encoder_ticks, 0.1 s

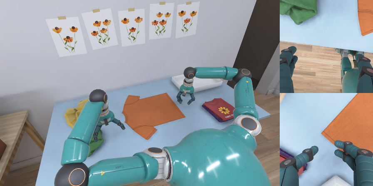R joints 135 71 -82 111 111 -92 24, 471 -149 145, 1 0 -100, 70 71 0, 35, tips 0 -27 145, 12 26 146, -12 26 146. L joints 87 133 -31 120 -49 99 -58, 321 394 231, 0 -2 -100, 8 -100 2, 126, tips 0 75 145, 12 -74 147, -12 -74 147. Torso joints 321. Base. Camera -197 360 843, 77 -21 -60, -31 -95 -6
3590,2855,1120,3309,3312,1003,2326,35,0,-27,145,12,26,146,-12,26,146,3033,3561,1694,3414,1494,3172,1390,126,0,75,145,12,-74,147,-12,-74,147,321,0,0,2048

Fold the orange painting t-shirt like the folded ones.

3589,2855,1120,3309,3312,1003,2326,36,0,-27,145,12,26,146,-12,26,146,3049,3529,1677,3417,1480,3172,1479,126,0,75,145,12,-74,147,-12,-74,147,321,0,0,2048
